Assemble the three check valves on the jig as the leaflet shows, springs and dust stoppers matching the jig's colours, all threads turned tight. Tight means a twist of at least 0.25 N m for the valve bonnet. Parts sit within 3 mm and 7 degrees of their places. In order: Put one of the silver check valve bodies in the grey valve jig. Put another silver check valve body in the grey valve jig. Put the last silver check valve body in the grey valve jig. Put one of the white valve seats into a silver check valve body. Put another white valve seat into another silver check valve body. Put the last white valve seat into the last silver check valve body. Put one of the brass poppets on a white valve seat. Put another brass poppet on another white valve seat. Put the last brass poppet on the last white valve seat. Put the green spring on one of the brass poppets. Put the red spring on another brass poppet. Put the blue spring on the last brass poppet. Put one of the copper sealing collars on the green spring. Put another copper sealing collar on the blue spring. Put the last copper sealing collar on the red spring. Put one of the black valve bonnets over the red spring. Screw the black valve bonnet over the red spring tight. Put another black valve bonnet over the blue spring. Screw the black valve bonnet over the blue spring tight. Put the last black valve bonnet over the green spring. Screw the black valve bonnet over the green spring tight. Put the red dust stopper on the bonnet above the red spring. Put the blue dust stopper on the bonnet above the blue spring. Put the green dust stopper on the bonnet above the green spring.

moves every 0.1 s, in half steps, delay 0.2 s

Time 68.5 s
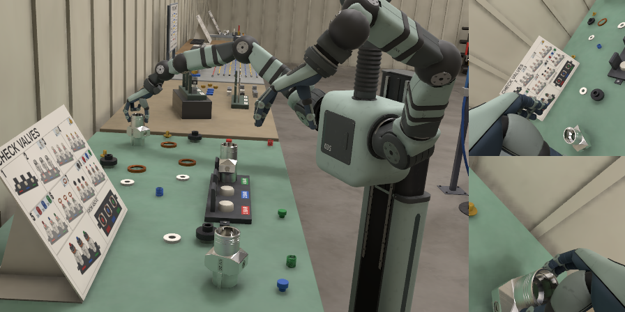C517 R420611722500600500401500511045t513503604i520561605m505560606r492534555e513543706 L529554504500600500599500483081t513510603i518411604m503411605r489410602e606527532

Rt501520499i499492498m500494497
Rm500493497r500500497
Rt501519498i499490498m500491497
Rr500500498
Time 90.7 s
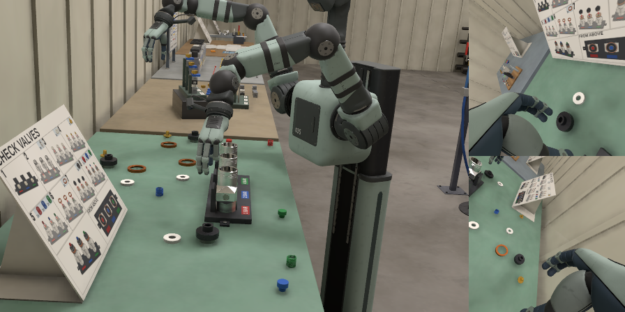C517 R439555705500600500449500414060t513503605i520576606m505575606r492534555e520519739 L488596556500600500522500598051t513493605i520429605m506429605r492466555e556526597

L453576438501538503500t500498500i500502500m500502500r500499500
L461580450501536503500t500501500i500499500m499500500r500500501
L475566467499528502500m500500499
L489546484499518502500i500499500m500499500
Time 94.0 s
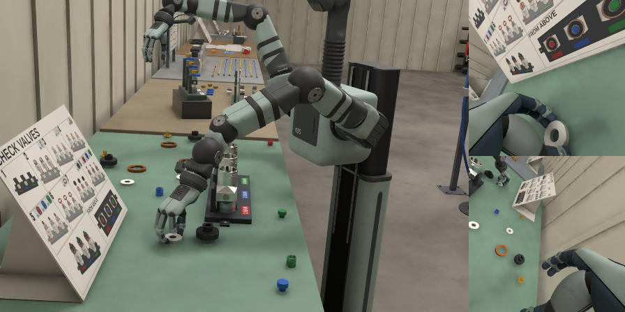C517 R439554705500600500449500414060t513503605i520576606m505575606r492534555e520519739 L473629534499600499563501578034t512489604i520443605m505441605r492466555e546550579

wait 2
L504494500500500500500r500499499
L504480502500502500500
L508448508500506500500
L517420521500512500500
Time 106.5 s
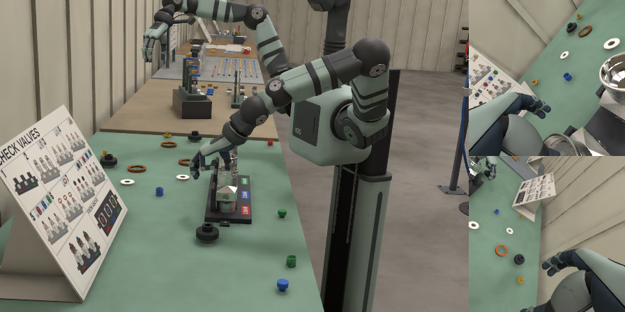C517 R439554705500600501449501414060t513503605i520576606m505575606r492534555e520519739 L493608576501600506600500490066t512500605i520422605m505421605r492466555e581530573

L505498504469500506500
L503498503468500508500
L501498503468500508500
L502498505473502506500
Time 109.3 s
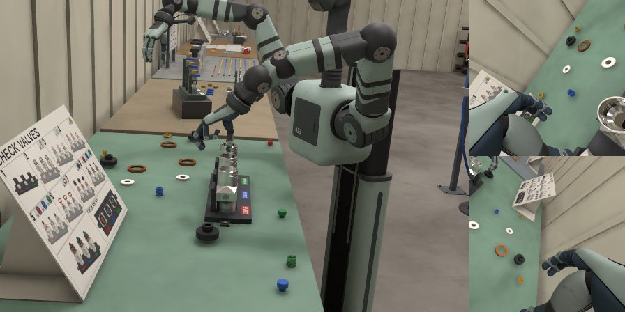C517 R439554705500600501449501414060t513503605i520576606m505575606r492534555e520518739 L493591588500600500599500487052t513493605i520428605m505428605r492466555e585521583

L453518602502508501500t500501500i500501500m500501500r500499500
L454530598502508501500m500501500r500500501
L456540594501508503500t500497500i500502500m500503500r500500499
L459554587499508502500t500500499i499500500m500501500r500501500
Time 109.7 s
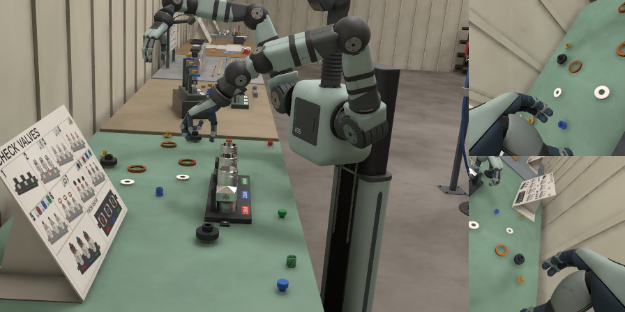C517 R439555705500600501449500414060t513503605i520576606m505575606r492534555e520518739 L482593610501600500598499481049t513492605i520431605m505430605r492466555e571520593

L463568578500508500500i500501500
L472580564502508501500t500499500i500499500m500499500r500500501
L481584548502508501500t500499500
L491568525501506503500
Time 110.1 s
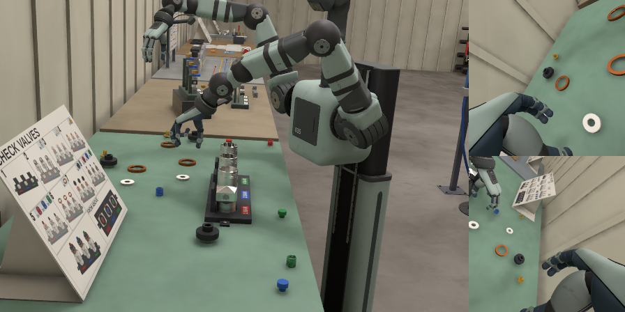C517 R439555705500600500449500414060t513503605i520576606m505575606r492534555e520518739 L472605630501600499597499475047t513492604i520432605m505432605r492467555e555524602

L499546508499504502500
L504522502
hold
hold
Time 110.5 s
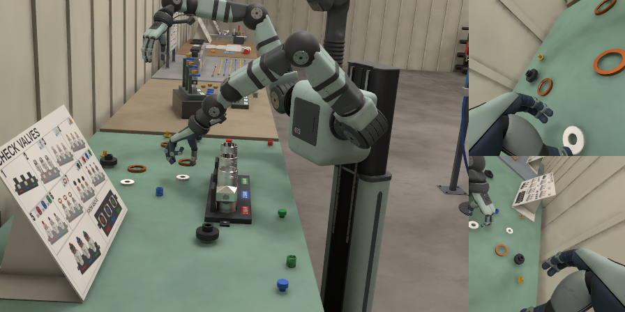C517 R439555705500600500449501414060t513503605i520576606m505575606r492534555e520518739 L469620637500600500596500470047t513491604i520431605m505431605r492466556e545531605

hold
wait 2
L502498496
hold
hold
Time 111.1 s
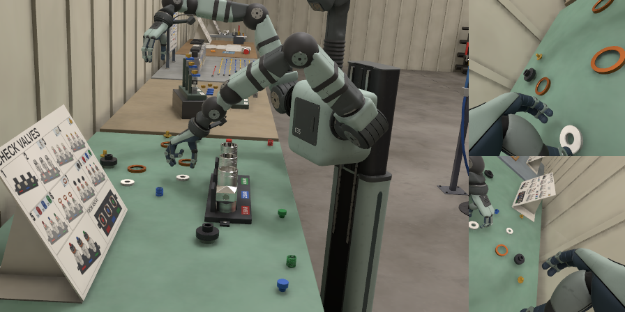C517 R439555705500600500449500414060t513503605i520576606m505575606r492534555e520518739 L469621637500600500595500470047t513491604i520431605m505431605r492466556e545532605

hold
L505510498502500501500
L505524498
L504536500501500503500
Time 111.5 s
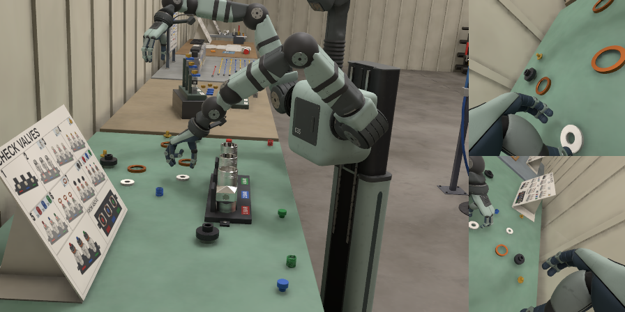C517 R439555705500600500449500414060t513503605i520576606m505575606r492534555e520518739 L469621636500600500595500470047t513491604i520431605m505431605r492466556e545532605

L504540500
L503532499
L503518499
hold
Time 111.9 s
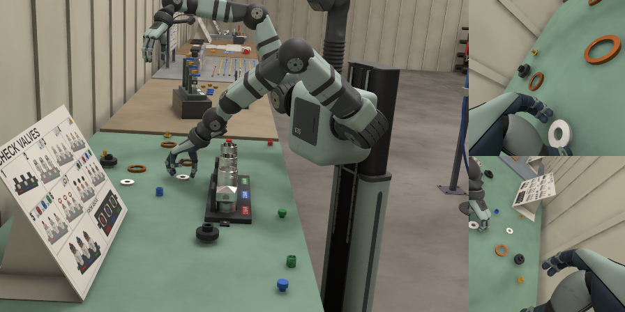C517 R439555705500600500449500414060t513503605i520576606m505575606r492534555e520518739 L469629636499600500595501470047t513491604i520431605m505431605r492466556e542535604

L504504500
Lt500498500i500502500m500502500
Lt500495500i500505500m500505500
hold
Li500505500m500505500
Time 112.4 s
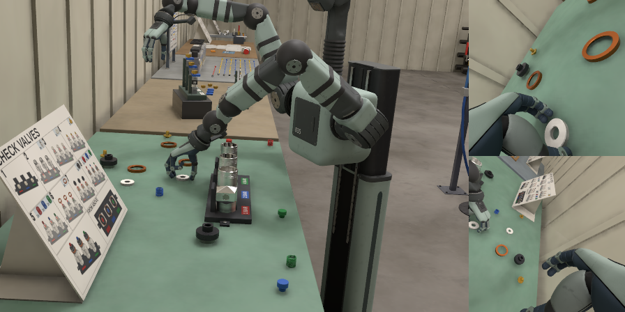C517 R439554705500600500449500414060t513503605i520576606m505575606r492534555e520518739 L469630636499600500595501470047t513490604i520431605m505431605r492466556e541536604

Lt500495500i500505500m500505500
Li500505500m500505500
Lt500495500i500505500m500505500
Lt500495500i500505500m500505500
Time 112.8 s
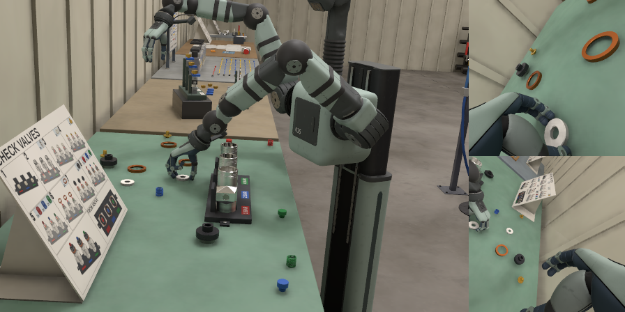C517 R439554705500600500449500414060t513503605i520576606m505575606r492534555e520518739 L469630636499600500595501470039t513489604i520438605m505437605r492466556e541536604

Lt500499500i500505500m500505500
Lt500496500i500501500m500501500
Lt500494499r500500498
Lt500492499i500501499m500501499
Lr500500497
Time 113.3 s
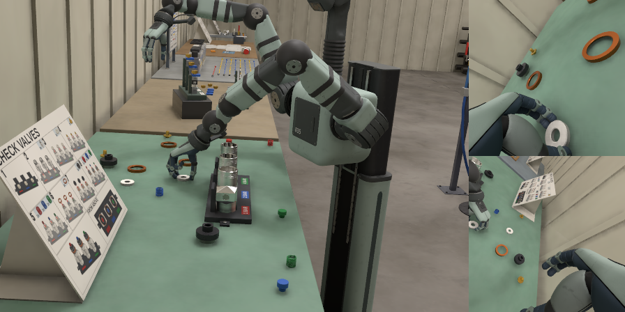C517 R439555705500600500449500414060t513503605i520576606m505575606r492534555e520518739 L469630637499600500595501470035t513489605i520443606m505441605r492466556e541536605

Li500503500
hold
L503502499r500499498
L503492499
L503478497
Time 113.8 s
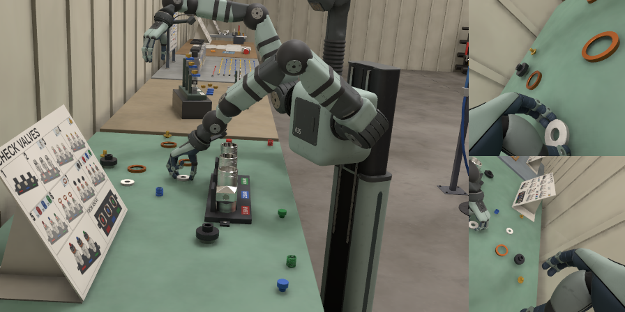C517 R439555705500600500449500414060t513503605i520576606m505575606r492534555e520518739 L469630636499600500595501470034t512488604i520442606m505441605r492466553e541536604

L508450492e525478487
L519424482
L538412464
L554410447
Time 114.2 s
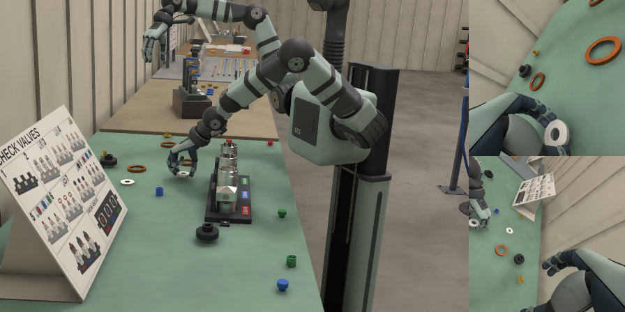C517 R438555705500600500449501414060t513503605i520576606m505575606r492534555e520518739 L469625636499600500595501470034t512488604i521442606m505440605r492465551e544534603

L563416436
L568422431
L569428428
L572432427499500497500t501494500i499503499m500503500
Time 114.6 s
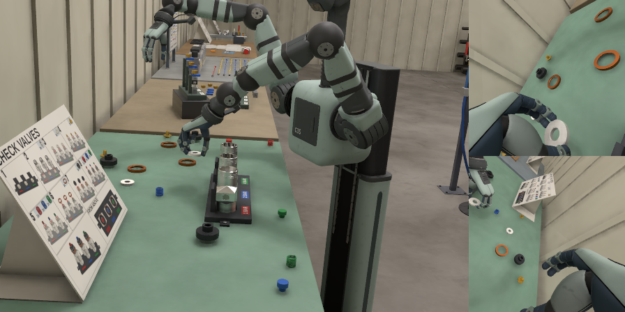C517 R439554705500600500449500414060t513503605i520576606m505575606r492534555e520518739 L480606626498600501595502470034t512488604i521442606m505440605r492465551e562523596

L574438428
L570448430e589506461
L554478447e559520456
L532506466e526522461
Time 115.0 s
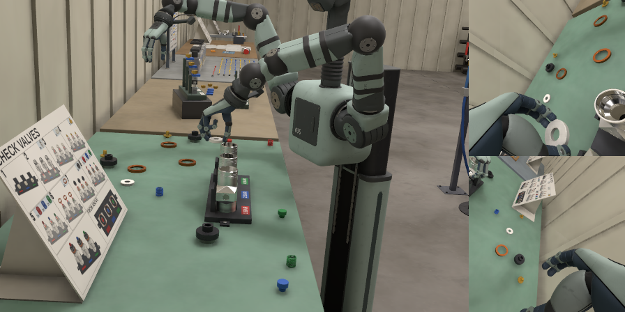C517 R439555705500600500449500414060t513503605i520576606m505575606r492534555e520519739 L495591610499600501595501470034t513488604i520442606m505441606r492465551e584519588

L514510484499500497500e507514479
hold
hold
hold
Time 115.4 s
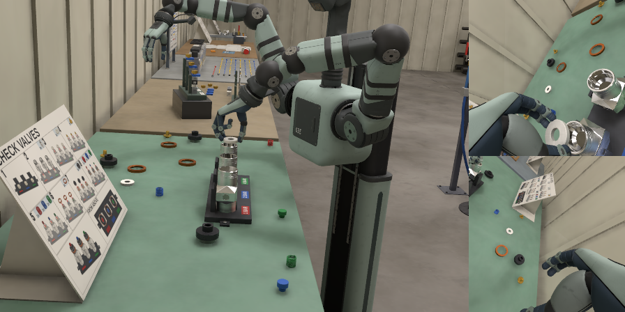C517 R439554705500600501449501414060t513503605i520576606m505575606r492534555e520519739 L503590602500600501595500470034t513488605i520442606m505441606r492465551e593523580

hold
hold
L497516501499500502500e490510487
L496532505500500504500e483520475
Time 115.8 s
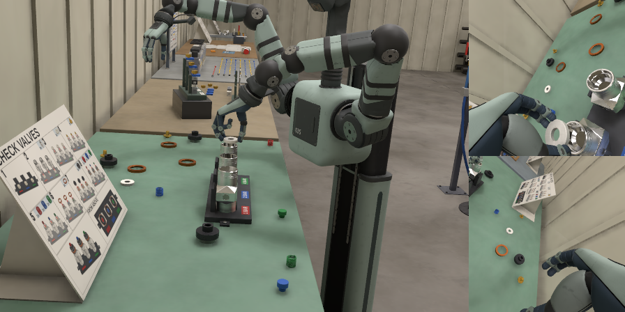C517 R439554705500600500449500414060t513503605i520576606m505575606r492534555e520519739 L503589602500600500595500470034t513488605i520442606m505441606r492465551e593523580

L498536504e484518477
L502532501e484512486
L502526501
L501520503
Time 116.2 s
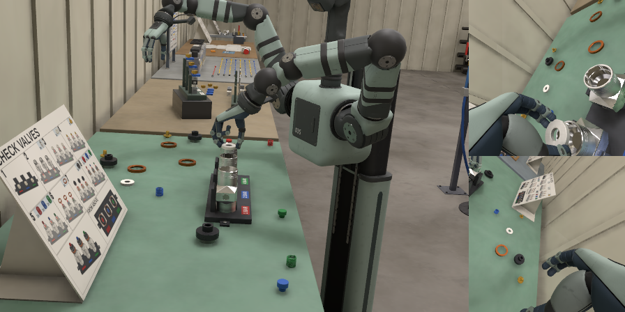C517 R439555705500600501449501414060t513503605i520576606m505575606r492534555e520519739 L502595603499600501595502470034t513488605i520442606m505441606r492465551e591525576

L502510501
hold
L503500499
hold
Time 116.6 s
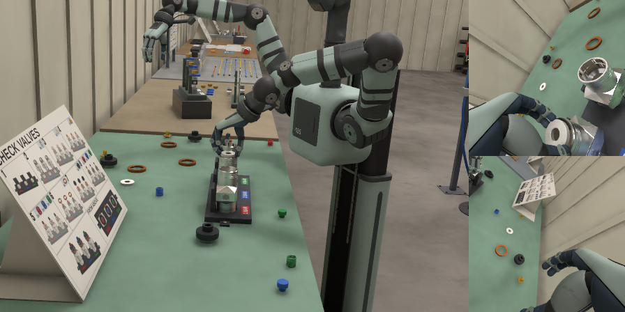C517 R439555705500600501449500414060t513503605i520576606m505575606r492534555e520519739 L502599603498600501595502470034t513488605i520442606m505441606r492465551e589527575

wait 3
L502502501
hold
hold
Lt500495500m500501500
Lt500498500i500501500
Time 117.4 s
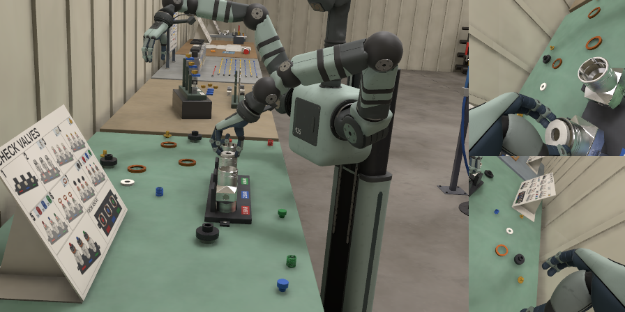C517 R439554705500600501449500414060t513503605i520576606m505575606r492534555e520519739 L502600603498600501595502470034t513488605i520442606m505441605r492465551e589527575

Lt500501500i500499500m500499500
hold
Lt500501500i500499500m500498500
Lt500501500i500498500
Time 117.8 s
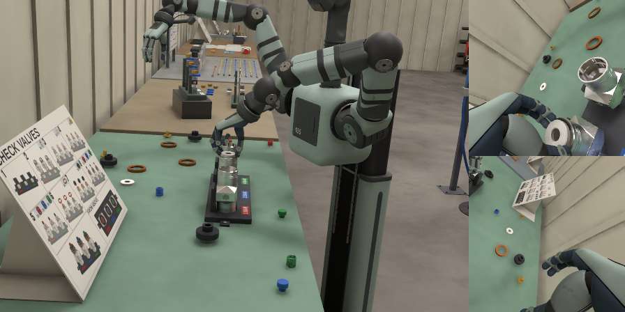C517 R439555705500600501449500414060t513503605i520576606m505575606r492534555e520519739 L502600603498600501595502470035t513489605i520442606m505441605r492465551e589527575

Lt500503500i500496500m500495501
Lt500506500i500491500m500489501r500500501
Li500491500m500486501r500501503
Lt500502500m500490500
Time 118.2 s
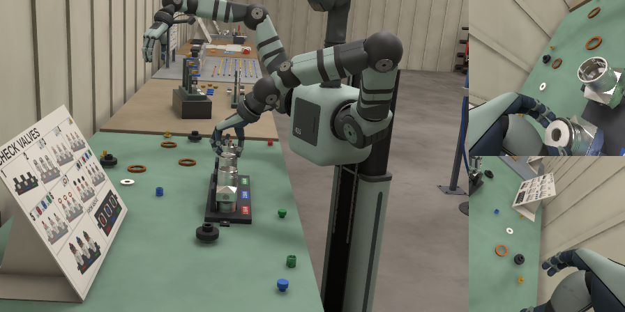C517 R439554705500600501449500414060t513503605i520576606m505575606r492534555e520519739 L502600603498600501595502470038t513491605i520439606m505440605r492465551e589527575

L502496501t500498500m500498500r500501503
L502482501t500497500m500502500r500500502
L502468501t500496500
L504460502e511498500
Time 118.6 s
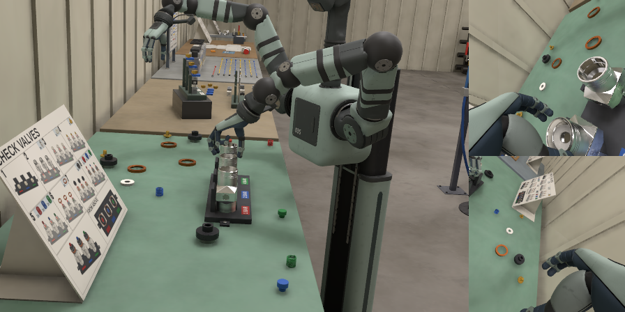C517 R439555705500600501449501414060t513503605i520576606m505575606r492534555e520519739 L502600603499600501595502470053t513495605i520431606m505428606r492466554e589527575

L504460502e508506492
L503476499
hold
hold
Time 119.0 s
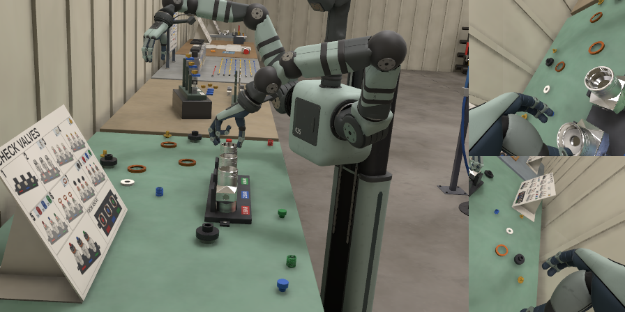C517 R439554705500600500449500414060t513503605i520576606m505575606r492534555e520519739 L502592603498600500595502470048t513491605i520431606m505430606r492466555e591526575

hold
L494506504497500501500t500502500i500498500m500498500
L483514508493500501500t500506500i500494500m500495500
L473524512491500500500t500509500i500491500m500492500
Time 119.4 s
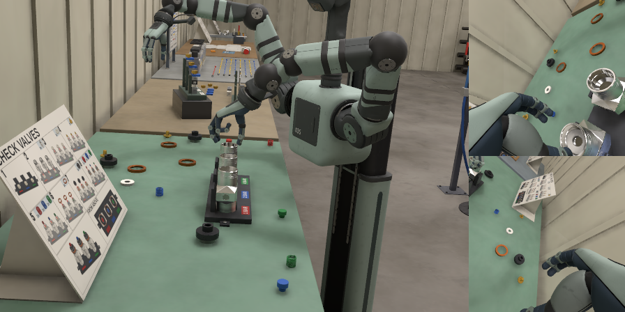C517 R439555705500600501449501414060t513503605i520576606m505575606r492534555e520519739 L502592603498600500595502470048t513491605i520430606m505430606r492466555e591526575

L468528514491500500500
L471524511491500500500
L481520509493500501500
L491520505
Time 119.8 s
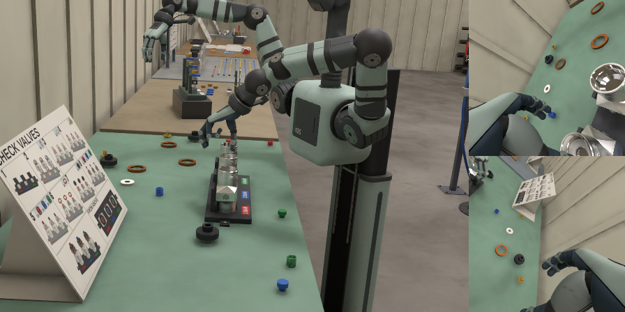C517 R439555705500600501449501414060t513503605i520576606m505575606r492534555e520519739 L495597605498600494595500470064t513499605i520422606m505422606r492466555e583525578

L500522500
L504524495
L502522496
L501520498
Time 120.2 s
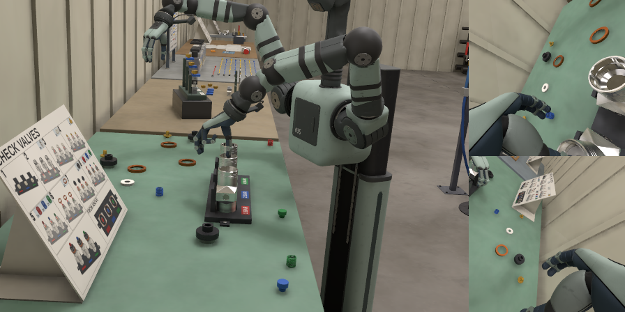C517 R439554705500600500449500414060t513503605i520576606m505575606r492534555e520519739 L493602606498600491595499470066t513500605i520421606m505422606r492466555e578525580

L503516499
L503514499
L503514497
L503510497510500498500
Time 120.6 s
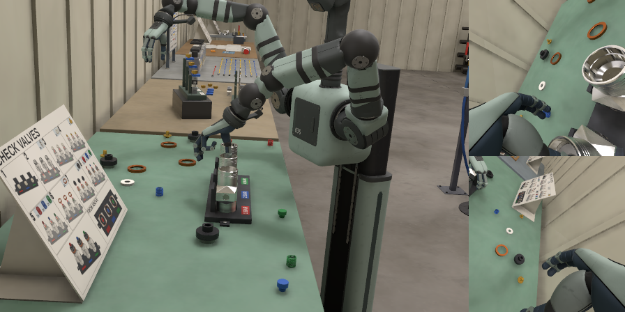C517 R439555705500600501449500414060t513503605i520576606m505575606r492534555e520519739 L493606605498600491595500470066t513500605i520421606m505422606r492466555e576526579

L503504499519500496500
L501500498526500496500
L502500496528500495500
L502498496531500494500
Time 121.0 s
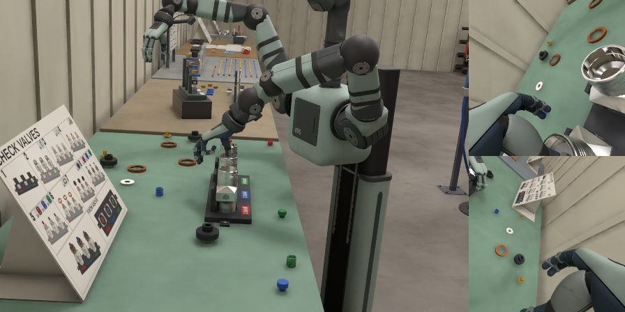C517 R439555705500600500449500414060t513503605i520576606m505575606r492534555e520519739 L493608605500600501595500470066t512500605i520421606m505422606r492466555e576529576

L502498496532500492500
L502500496531500494500
L502500496527500494500
L503496499504500500500
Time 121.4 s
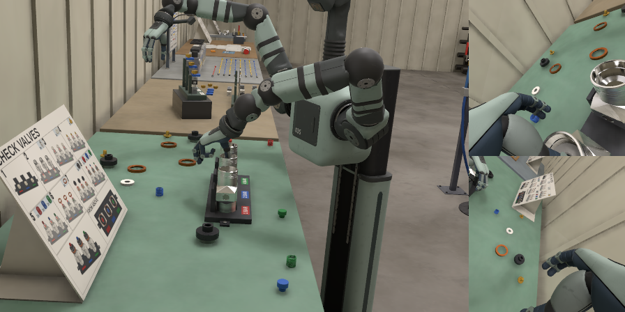C517 R439555705500600500449500414060t513503605i520576606m505575606r492534555e520519739 L493608605505597524595502470066t512500605i520421606m505422606r492466555e577536569

L503492503482500505500
L503492508471500507500
L503490508469500506500
L503480503473500506500
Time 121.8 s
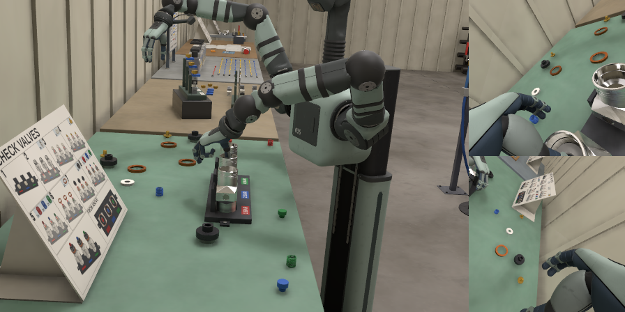C517 R439554705500600501449501414060t513503605i520576606m505575606r492534555e520519739 L493607605505597523595503470066t513500605i520421606m505422606r492466555e578537567

L502470501481500504500e504476521
L504466502485500504500
L504466500486500502500
L514470498
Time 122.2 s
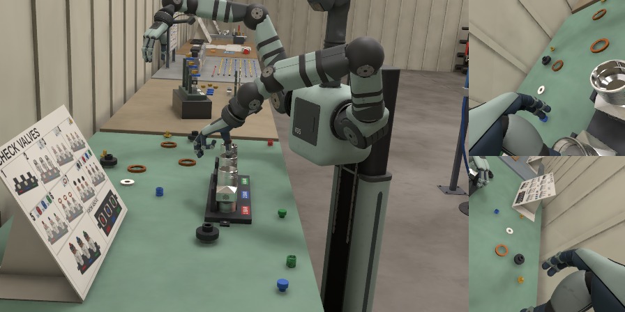C517 R439554705500600500449500414060t513503605i520576606m505575606r492534555e520518739 L493602606501600505595501470066t513500605i520421606m505422606r492466555e578530574

L524474495497500501500
L528476491
L528478491
L518486495
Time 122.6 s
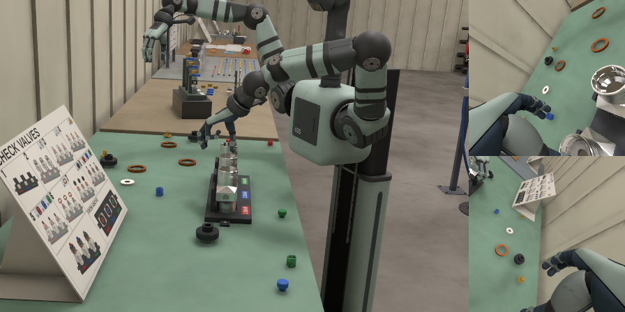C517 R439555705500600500449500414060t513503605i520576606m505575606r492534555e520518739 L496596605500600500595500470066t513500605i520421606m505422606r492466555e583527576

hold
hold
hold
R502510486500502500500t500501500i499499500m500498500 L506490487500498500500
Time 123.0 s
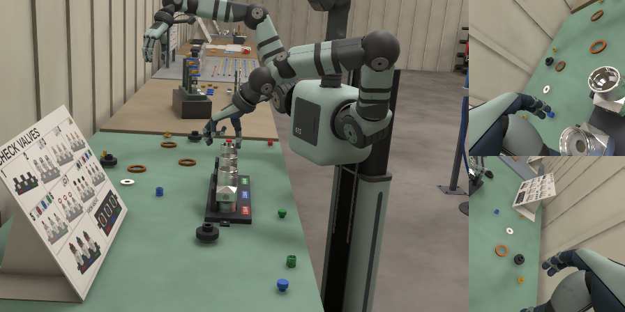C517 R439554705500600501449500414060t513503605i520576606m505575606r492534555e520518739 L499594604500600500595500470066t513500605i520421606m505422606r492466555e587526576

R501522468500506500500t500504500i499496500m500495500 L512476468
R499538443500510500500 L517458442500496500500
R496554420500514500500t500504500i500496500m500496500 L520444419500494500500e537520477
R494564410500516500500t500504500i500496500 L523438409500494500500e530534463
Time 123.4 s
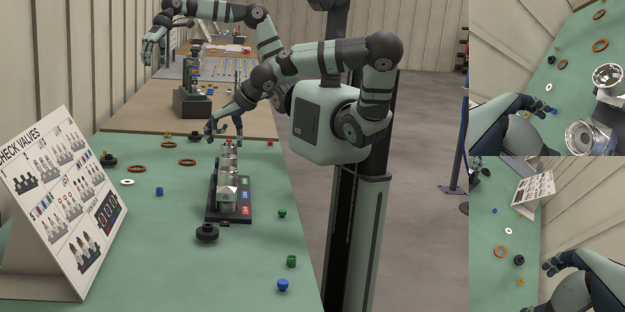C517 R438558700500600500446500416056t513505605i520573606m505572606r492534555e520518737 L500591599500600500596500471066t513500605i520421606m505422606r492466555e589526575

R493566407499516502500t500502500i500499500m500498499 L523436408500494500500e518536464
R495566408499516502500t500508500i500497500m500495499r500500499 L523434408498494499500e507528475
R494566410499516502500t500501500i500499500m500500499r500500501 L524436410499494497500e499508493
R493566412499516502500t500504500i500497500m500498500r500501500 L524434412499494497500
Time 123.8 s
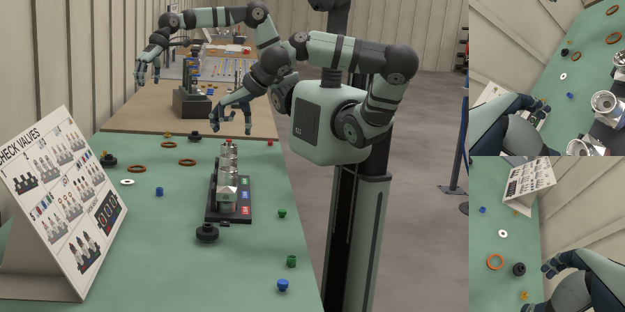C517 R436573680501600500436501423048t513508605i520570606m505569605r492534555e519516724 L504577579499600500597501475066t513500605i520421606m505422606r492466555e596532569

R493568412499516502500t500498500i501500500m500502501r500500501 L524434412498492499500
R494568410500516500500i500501500 L523436414498492499500
R494566410500516500500m500502500 L520440419500494500500
R492566409499516502500 L513454440
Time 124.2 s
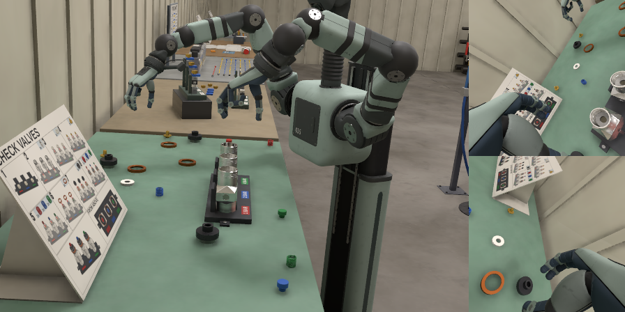C517 R435588660500600500427500431044t513511605i520568606m505568606r492534555e515519709 L509563559500600500598500481066t513500605i520421606m505422606r492466555e596531570

R493568412499516502500 L510470463498498499500
R495570412499516502500 L507484484
R494572414499516502500
R494572419497516501500
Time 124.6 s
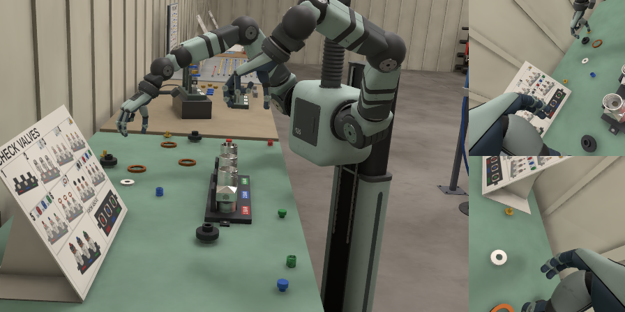C517 R433603640500600501419501441047t513510605i520569606m505569605r492534556e510527693 L512554546500600500599500483066t513500605i520421606m505422606r492466555e590526575

R497572429497514501500
R497558453499510502500 L500498504
R500540476499508502500 L500498504
R501518494
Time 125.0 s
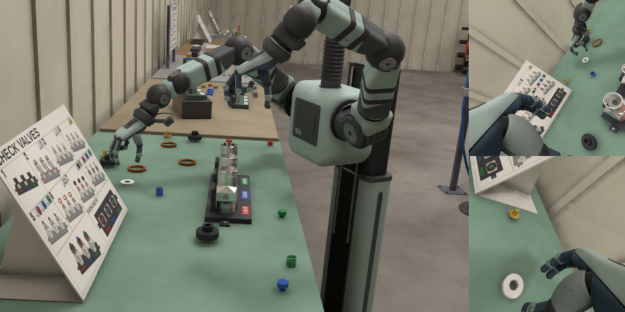C517 R431619622500600500413500450047t513510605i520569606m505569605r492534556e506541678 L512554546500600500599500483066t513500605i520421606m505422606r492466555e590526576

hold
hold
hold
hold
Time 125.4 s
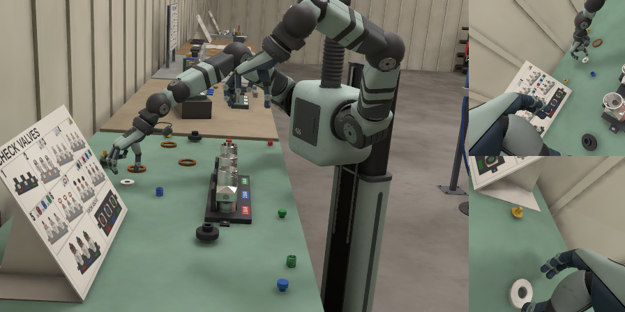C517 R431623620500600500412500453047t513510605i520569606m505569605r492534556e505546675 L512554546500600500599500483066t513500605i520421606m505422606r492466555e590526576

hold
R500498504 L500498504
L499498506
R500498504
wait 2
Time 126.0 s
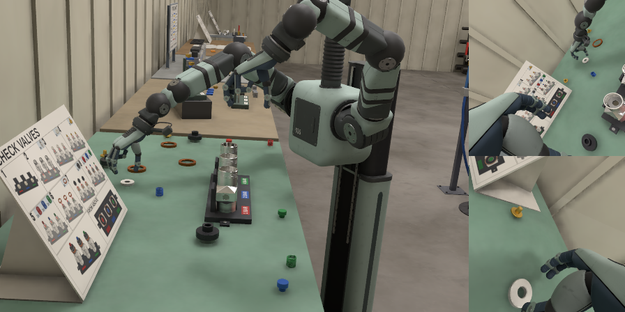C517 R431623620500600500412500453047t513510605i520569606m505569605r492534556e505546675 L512554547500600500599500483066t513500605i520421606m505422606r492466555e590526576

R504510500e490510502
R507522499e488514503
R506532501499500502500e487518501
R504536500
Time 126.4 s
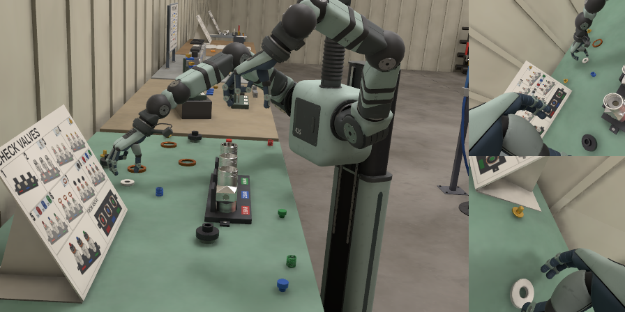C517 R431624620500600500412500453047t513510605i520569606m505569605r492534556e504546675 L512554547500600500599500483066t513500605i520421606m505422606r492466555e590526576

R504528502
R504518502 L503498503
hold
hold
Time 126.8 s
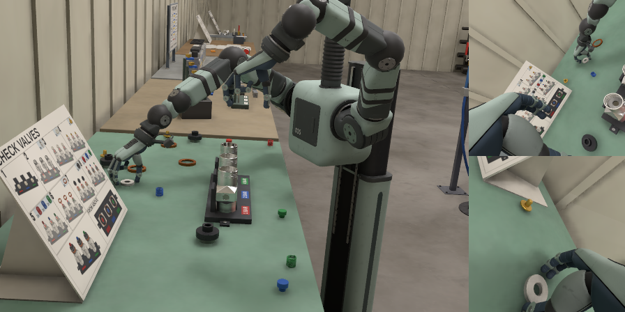C517 R432631620499600499412499453047t513510605i520569606m505569605r492534556e502550675 L512554547500600500599500483066t513500605i520421606m505422606r492466555e590526576

R501504503t500499500
Rt500503500i500497500m500496500
Rt500505500i500496500m500495500
Ri500495500m500495500
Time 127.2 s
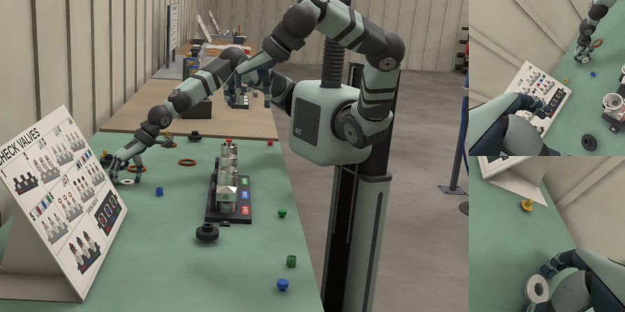C517 R432631620499600499412499453047t512510605i520569606m505569605r492534556e502550675 L512554547500600500599500483066t513500605i520421606m505422606r492466555e590526576

Ri500495500m500495500
Ri500494500m500495500
Rt500505500i500494500m500495500
Ri500494500m500495500
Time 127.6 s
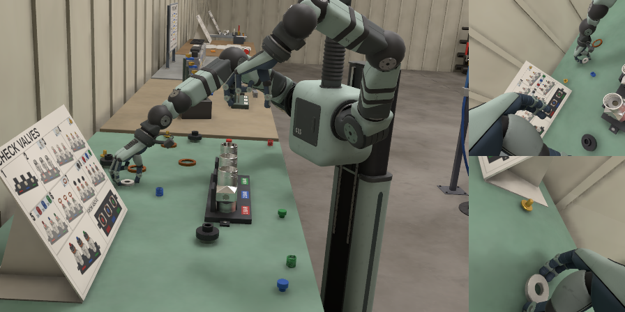C517 R432631620499600500412499453040t512511605i520563606m505563605r492534556e502550675 L512554547500600500599500483066t513500605i520421606m505422606r492466555e590526576

Ri500494500m500495500
Rt500501500i500498500m500499500
Rt501506499i500498499m500498499r500500499
Rm500499499r500500498
Rt501507499i500497499m500498499r500500497
